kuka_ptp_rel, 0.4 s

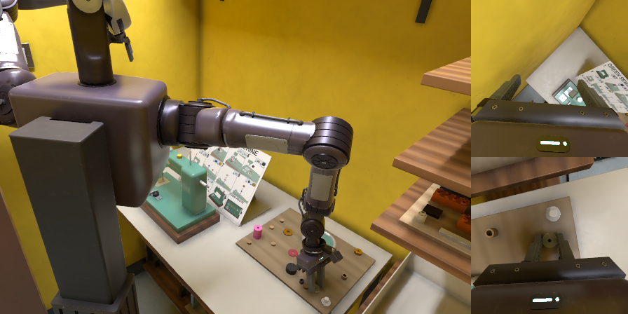R joints 66 108 -127 99 -40 -15 -142, 76 -597 25, -22 -19 -96, -67 75 0, 30. L joints 147 27 -129 79 -74 34 136, 602 213 554, 39 -1 -92, -1 -100 0, 110. Torso joints 807. Base. Camera -601 -372 822, 87 7 -48, 11 -99 6

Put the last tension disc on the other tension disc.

R: PTP_REL {A1 -0.29, A2 1.29, A3 1.67, A4 0.96, A5 -1.43, A6 -0.16, A7 -0.45}
R: GRIP(0.5)
